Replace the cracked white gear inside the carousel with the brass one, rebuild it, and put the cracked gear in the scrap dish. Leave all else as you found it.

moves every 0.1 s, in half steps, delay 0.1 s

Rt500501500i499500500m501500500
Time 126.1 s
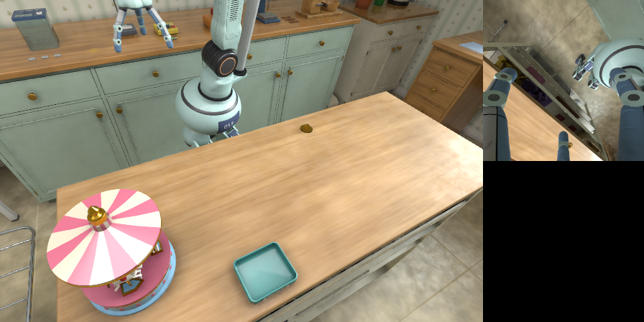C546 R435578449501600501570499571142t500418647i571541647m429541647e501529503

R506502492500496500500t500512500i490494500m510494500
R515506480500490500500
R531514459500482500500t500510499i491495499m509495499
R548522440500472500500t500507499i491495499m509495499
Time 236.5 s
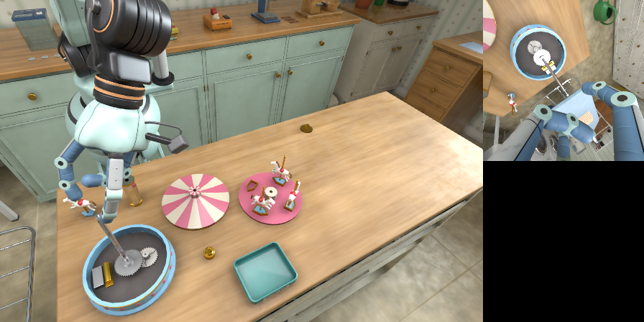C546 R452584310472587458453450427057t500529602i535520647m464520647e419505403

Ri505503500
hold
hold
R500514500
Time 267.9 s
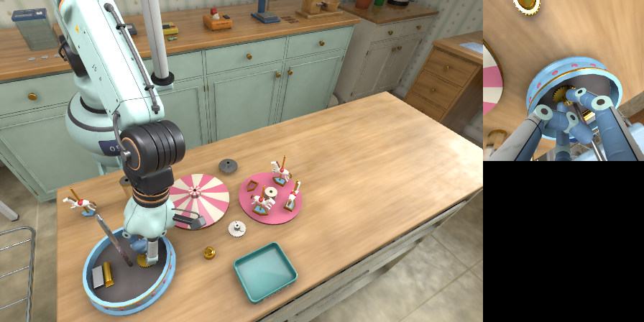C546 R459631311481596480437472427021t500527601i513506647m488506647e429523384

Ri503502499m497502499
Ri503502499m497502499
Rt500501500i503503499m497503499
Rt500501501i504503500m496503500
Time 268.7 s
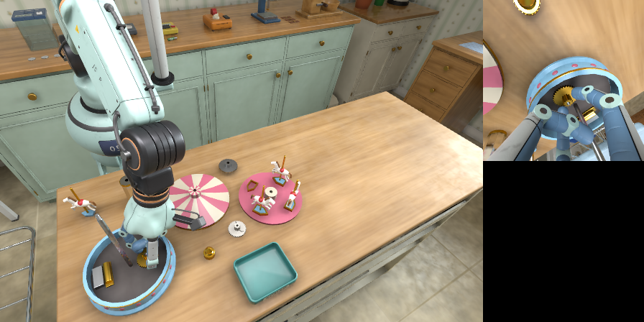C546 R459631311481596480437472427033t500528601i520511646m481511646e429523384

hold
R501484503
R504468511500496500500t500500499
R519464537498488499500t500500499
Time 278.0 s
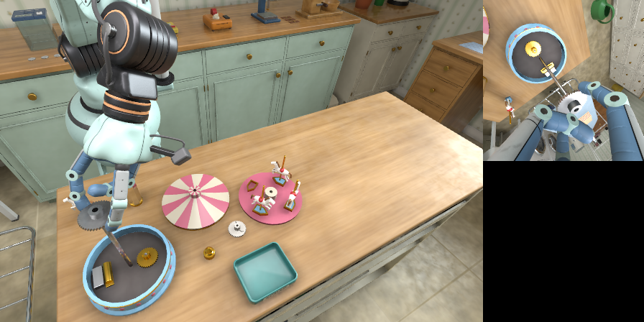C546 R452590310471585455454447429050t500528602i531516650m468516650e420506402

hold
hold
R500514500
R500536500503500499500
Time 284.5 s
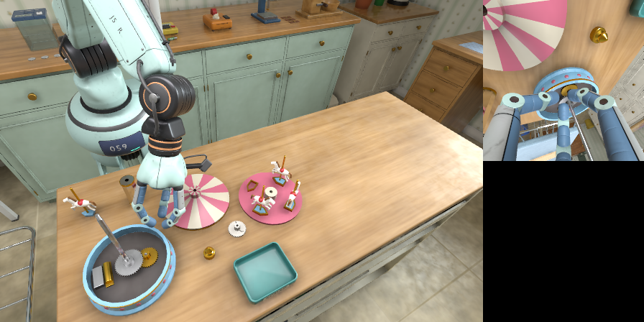C546 R464620324486590459506459409016t500482641i514508647m487508647e426510399

R524492530506464507500t500486505
R527492529506464507500t500487503
R527492529506466507500t500489502
R527492529504464506500t500491500
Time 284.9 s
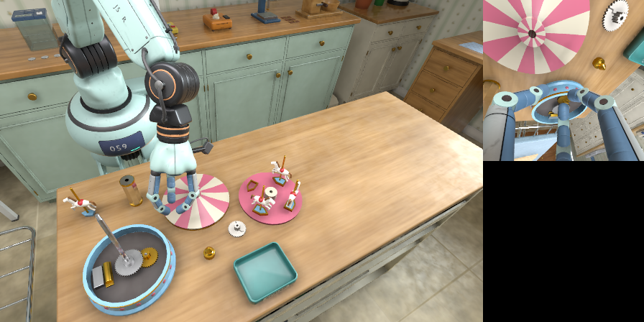C546 R470618331492592461532465412027t500466647i514508647m487508647e425507403

R527492527502464505500t500491500
R528492525502464505500
R528492525503464508500t500496500
R529492524501464507500
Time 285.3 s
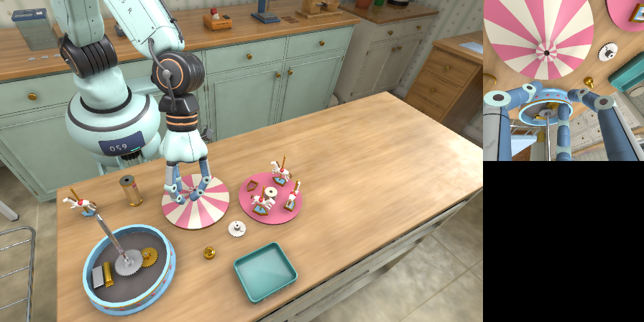C546 R476616337499592461557469424034t500456647i514508647m487508647e424506406

R531492524502464505500
R530492522502464505500
R532492521499462506500
R532492521498464505500
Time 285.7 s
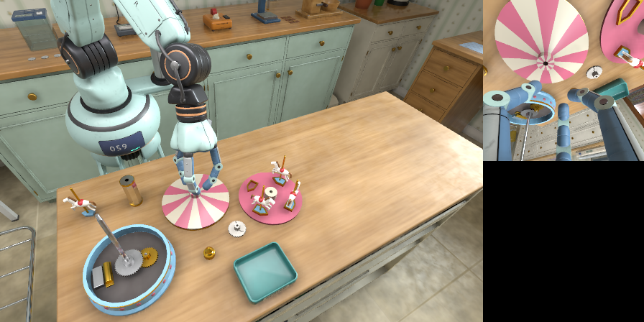C546 R483615342505592462577473442035t500455647i514508647m487508647e424505408

R532492521498464505500
R533492519498464505500
R535492515498464505500
R535492515498464505500
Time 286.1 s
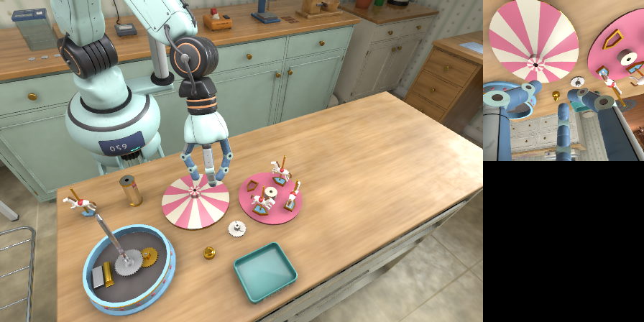C546 R490613346511592463591475466035t500455647i514508647m487508647e425504410

R535492515498462505500
R536492513496464505500
R536492512494464504500
R538492512494464504500
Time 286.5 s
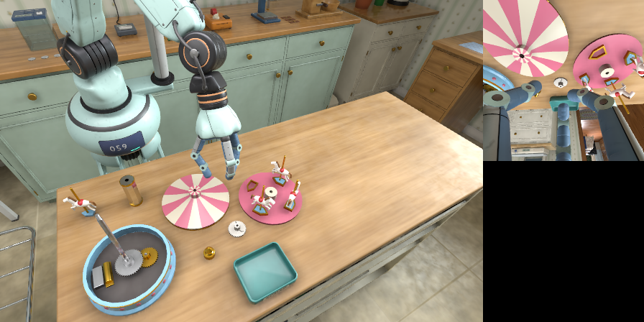C546 R498611349517592464597479493035t500455647i514508647m487508647e426504410

R536492512494464504500
R537492510493464506500
R540492509491464505500
R540492509491464505500
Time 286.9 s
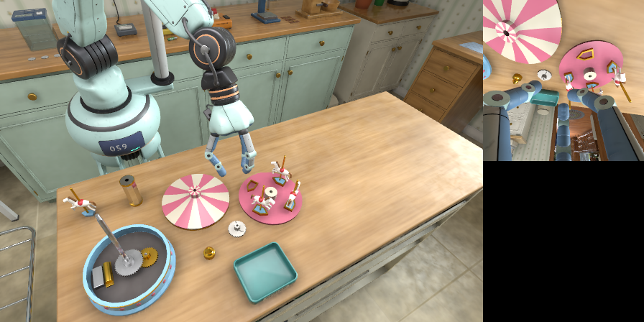C546 R507609352523591465596483521035t500455647i514508647m487508647e428505411

R537490510492464503500
R537492510492464503500
R540492509489464504500
R540492509489466504500
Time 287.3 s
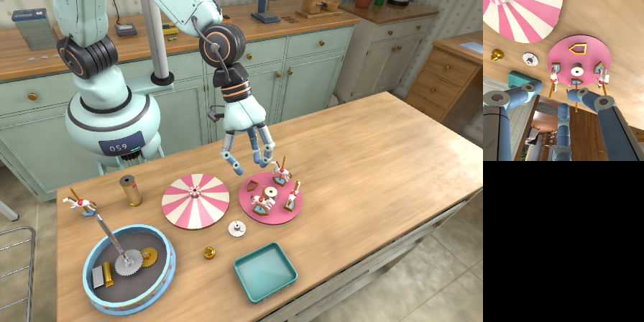C546 R514608354529590467589487544035t500455647i514508647m487508647e431506411

R537494510489466504500
R537496510488464503500
R537498510488466503500
R530502507490474502500
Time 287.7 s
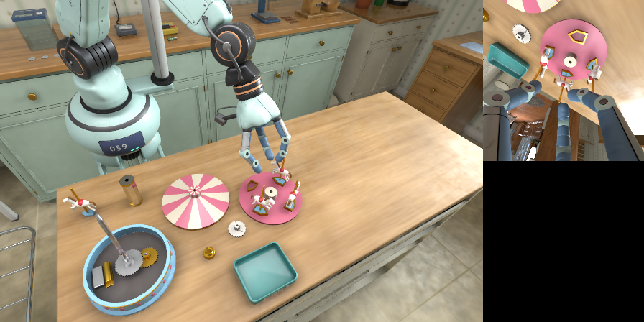C546 R524606356536588468572496569035t500455647i514508647m487508647e434508410

R520508504493484501500
R510508502496492500500
hold
hold
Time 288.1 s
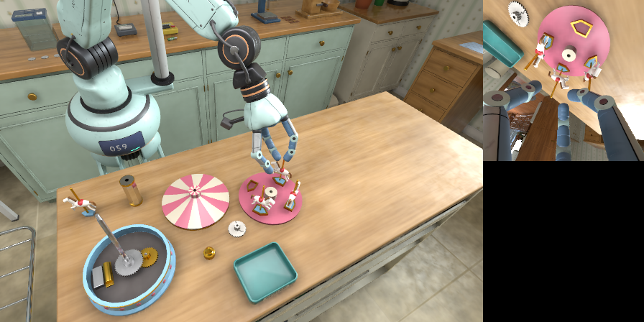C546 R528607357538587468564500577035t500455647i514508647m487508647e436509410

hold
R498514499
R499532497502500501500
R499550497
R499564497
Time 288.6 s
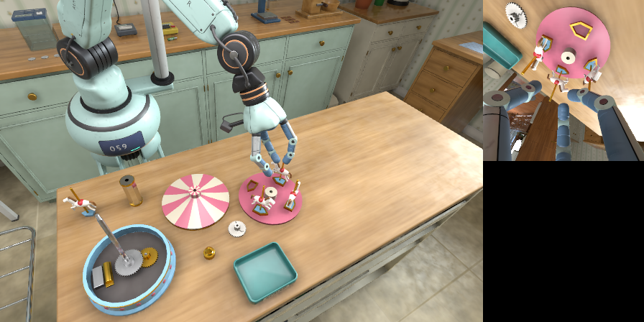C546 R528611357538587468564500577035t500455647i514508647m487508647e437510409

R498570499
R500570500
R500564500
R500558500
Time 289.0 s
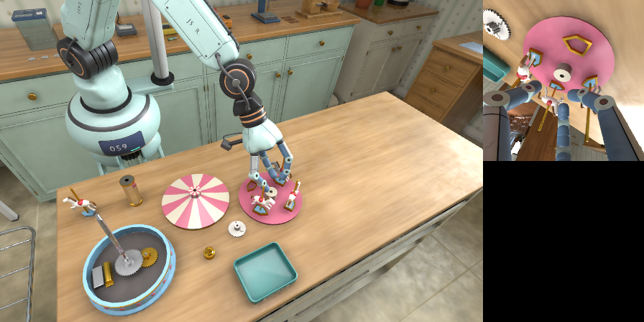C546 R528625356538587468564500577035t500455647i513508647m487508647e443516406

R500544500
R500526500
R500510500
hold
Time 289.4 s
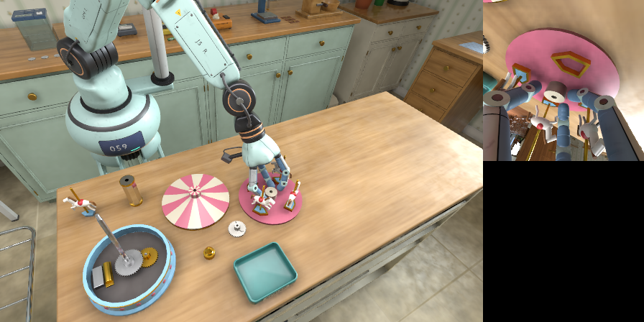C546 R528635356538587468564500577034t500455647i513508646m487508647e447520403

Ri503500502
R500502500
Ri504501502
Rt500508500i502500502m503498500
R500502500502500501500t500505501i497498500
Rt500505501i498498500m504498499
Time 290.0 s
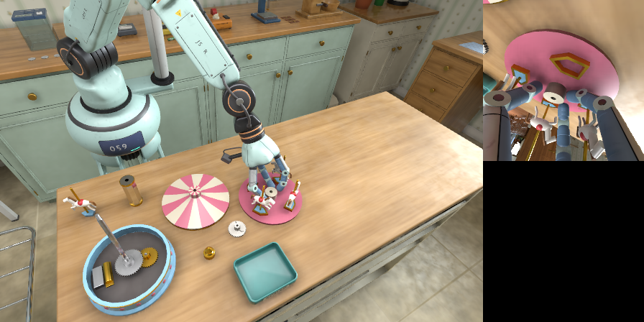C546 R528635356538587468564500577030t500459647i511507646m488507647e447520403

Rt500505501m505497499
Rt500506500i499499500m505497498
Rt500507500i499499500m505497498
Rt500508499m506496497
Ri499498500
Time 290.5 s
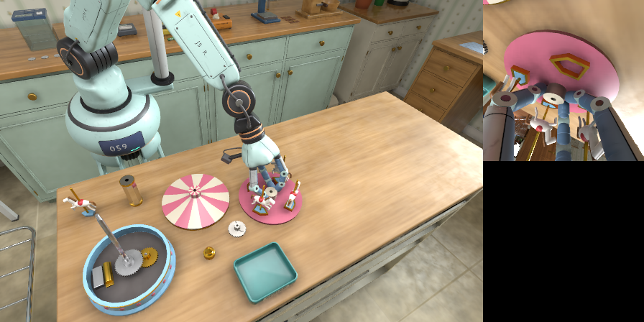C546 R528635356538587469564500577022t500463648i509505646m492506646e447520403

Ri498498500m505494497
Ri498497500
Rm504492497
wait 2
R501494498
R501488498
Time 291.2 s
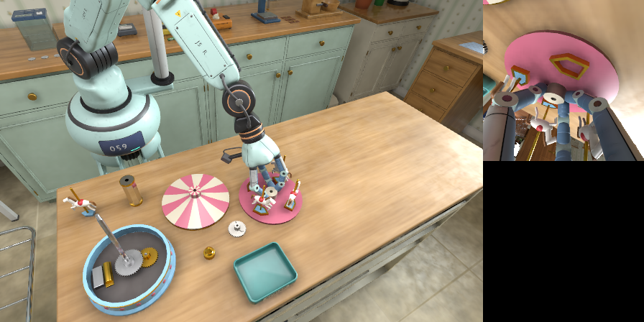C546 R528635357538587469564500577021t500464649i508505647m492505647e447520403

R501482498
R500482500
R500488500
hold
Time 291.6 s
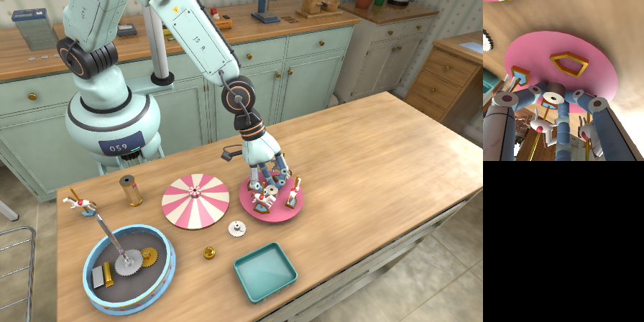C546 R528632356538587469564500577021t500464649i509505648m492505647e446519404

R500498500
Ri497498500
hold
R498492499
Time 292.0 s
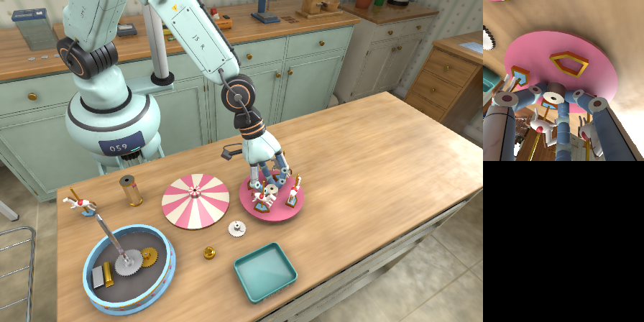C546 R528632356538587469564500577021t500464649i509505648m492505647e445519404

R495480498500502500500
R484466491500504500500
R474454484500506500500
R461444474500508500500
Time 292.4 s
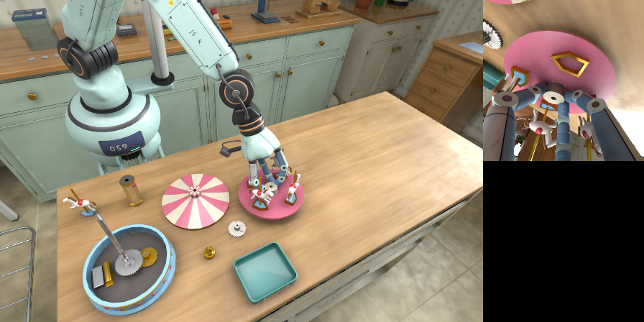C546 R526628355537587469565499576021t500464649i508505649m492505647e443516405

R451436468502510501500
R445430465502512501500
R447430466502512501500
R445430465501512503500
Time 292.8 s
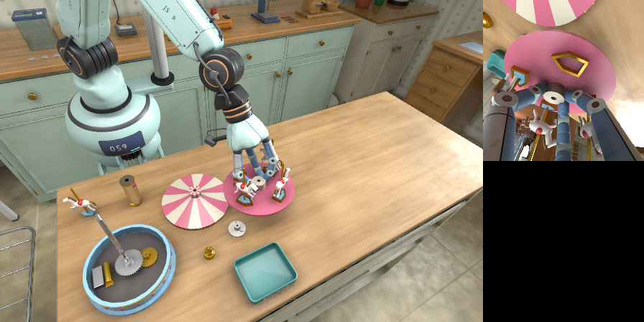C546 R516615349535588467570499571021t500464649i508505649m492505647e433509407

R446432463501512503500
R444432463502512501500
R444434463502512501500
R443438462501514503500
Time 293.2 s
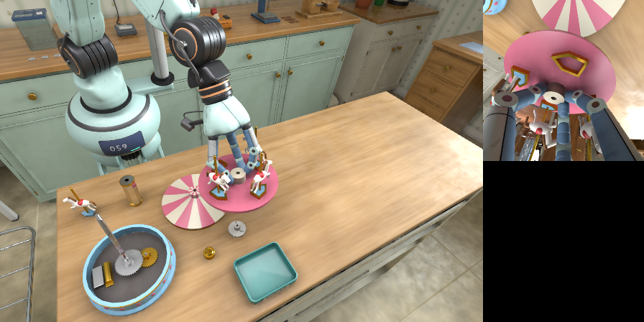C546 R504599341531588465576498564021t500464649i508505649m492505647e423503410

R439442460501514503500
R435446459501514503500
R432450457499516502500
R430454454499516502500
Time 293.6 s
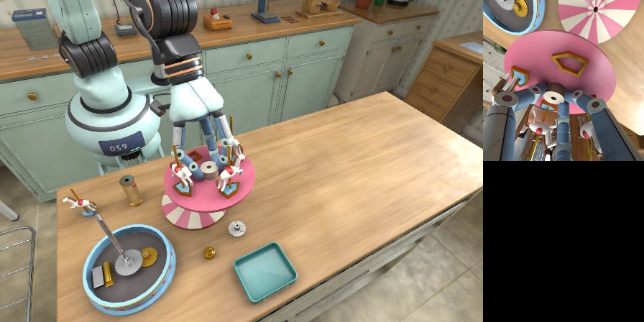C546 R491587333527589463583498556021t500464649i508505649m492505647e416500413

R429460454500516500500
R427466453500516500500
R425472452499518502500
R424476449499518502500
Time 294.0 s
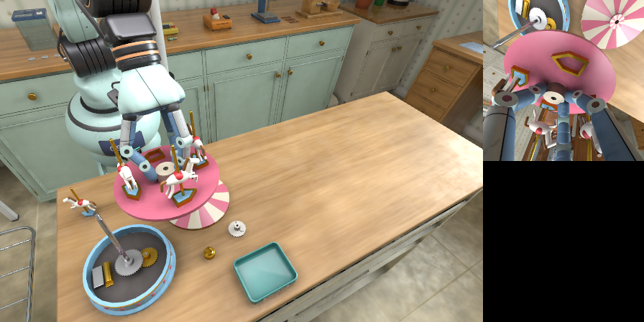C546 R475578323522589461589498546021t500464649i508505649m492505647e411498414

R424480449499516502500
R432490457499514502500
R444502464499514502500
R461518474499510502500
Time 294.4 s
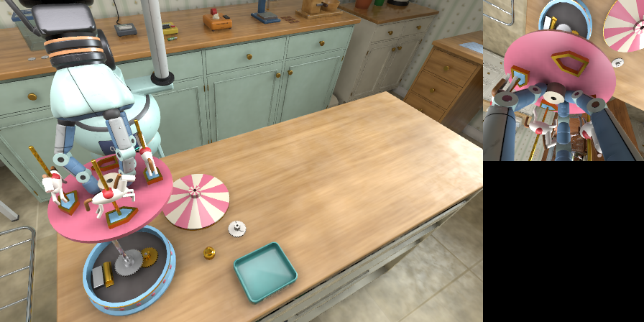C546 R459574312517589459594499535021t500464649i508505649m492505647e408498413

R475530482498506499500
R488530493
R498520499
R499512502
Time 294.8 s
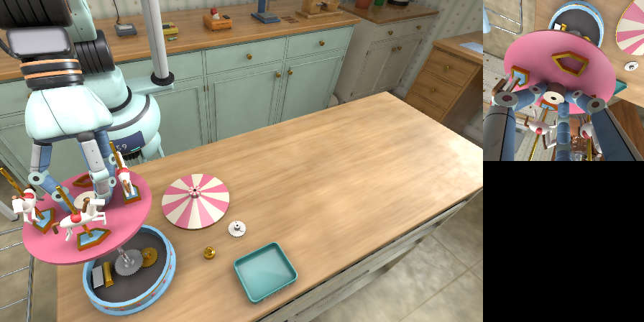C546 R453580308515589457595498530021t500464649i508505649m492505647e408499411

hold
R500498500
hold
hold
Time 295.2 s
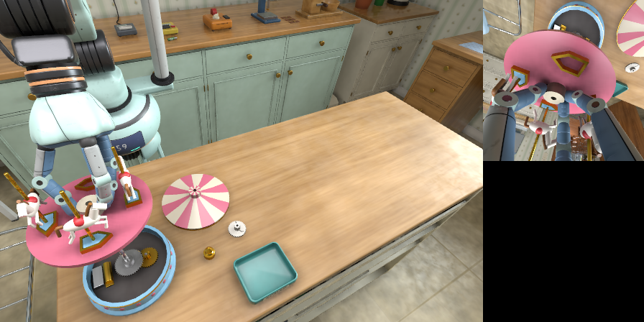C546 R453581308515589457595499530021t500464649i508505649m492505647e408499410

hold
R500502500507500503500
R500506500514500504500
R501514498510500502500
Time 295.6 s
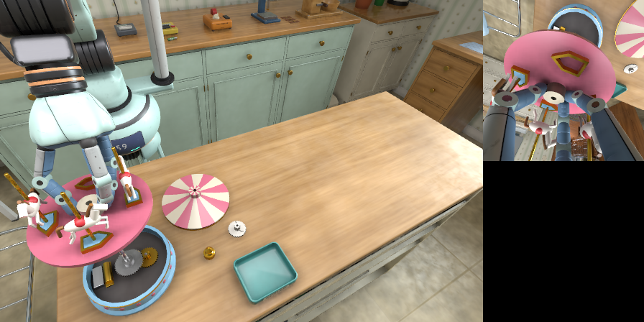C546 R453581308514591460595499530021t500464649i508505649m492505647e409500410

R500520500
R499518502
R499516502
R500512500
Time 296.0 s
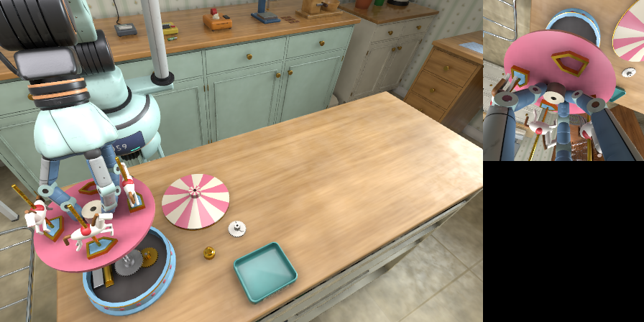C546 R453585308513592463595498530021t500464649i508505649m492505647e410501407

hold
hold
hold
R500506500498500499500
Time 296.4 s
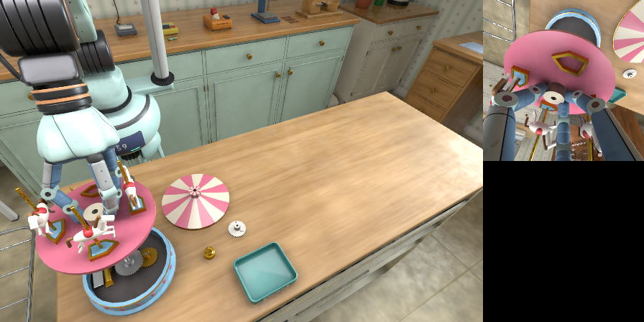C546 R453587308513592463595498530021t500464649i508505649m492505647e410501406

R499516502496500498500
R499530502493500497500
R499542502489500495500
R499552502
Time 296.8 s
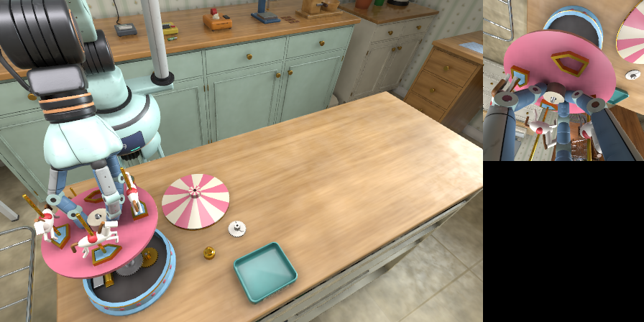C546 R453592308515590459595498530021t500464649i508505649m492505647e410501407

R499560502496500498500
R499572502
R499578502
R499580502
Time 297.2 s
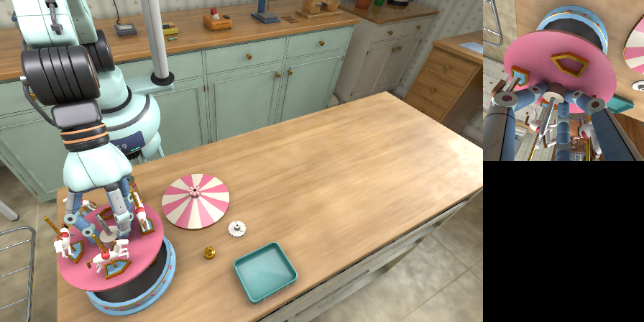C546 R453606308516589457595497531021t500464649i508505649m492505647e411503403

R499572502
R499556502
R499542502
R499528502
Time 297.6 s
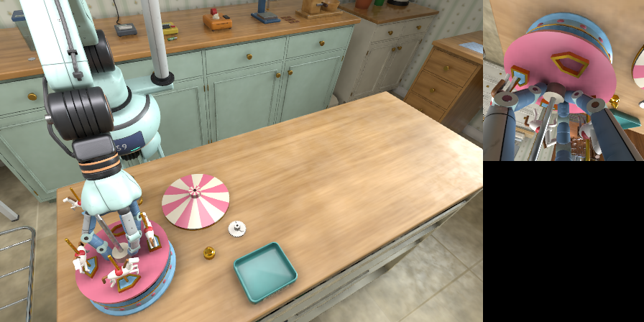C546 R453620308516589457595497530021t500464649i508505649m492505647e415508396

R499516502
R499506502
hold
hold
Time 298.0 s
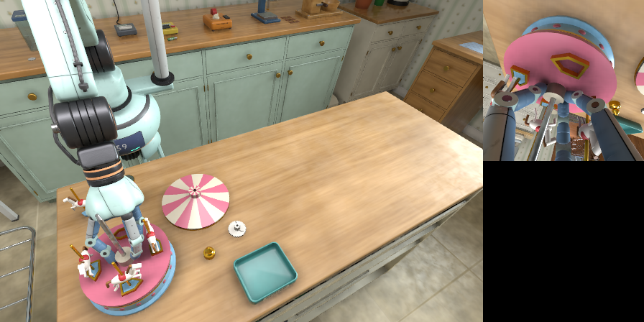C546 R453624308516589457595497531021t500464649i507505648m491505647e415509394

Rt500493500i503502500m497502500
Rt500492500
Rt500492500
R500500500t500492500i504502501m497502500
Ri502501500m499501500
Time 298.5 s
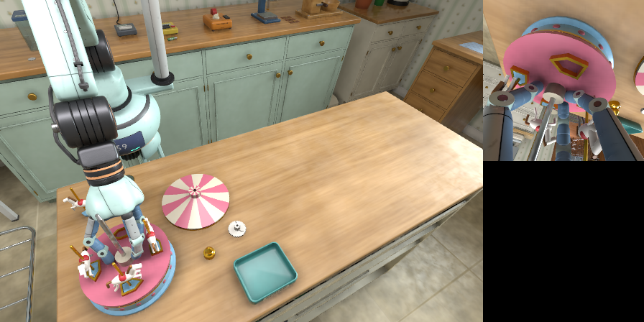C546 R453623309516589457595497531029t500456649i509506648m489506647e415509394

Rt500497499i502501501
Ri503501502m500499501
Rt500501500i502500501m500499500
Ri503500501
